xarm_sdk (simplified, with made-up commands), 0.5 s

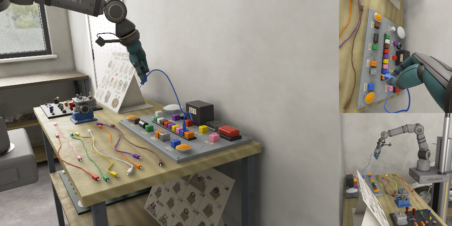R 526 -14 232, 2 -41 -91, 72 64 -27, 0, tips 14 31 105, 13 49 106, 5 38 54. Base. Camera 139 -911 378, 45 85 -26, 88 -48 -6
arm.set_servo_cartesian([525.7, -14.0, 232.4, -163.7, 17.8, 137.1])
arm.set_gripper_position(0)
arm.move_thumb(13.7, 31.1, 104.6)
arm.move_index(13.1, 49.4, 105.7)
arm.move_middle(5.1, 37.9, 53.7)
base.move(0.0, 0.0, 0.0)

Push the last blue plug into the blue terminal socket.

arm.set_servo_cartesian([567.7, -75.0, 175.1, -169.3, 37.5, 121.6])
arm.move_thumb(15.7, 45.4, 99.6)
arm.move_index(15.9, 34.8, 100.2)
arm.move_middle(5.0, 37.9, 52.7)
base.move(0.0, 0.2, 0.0)
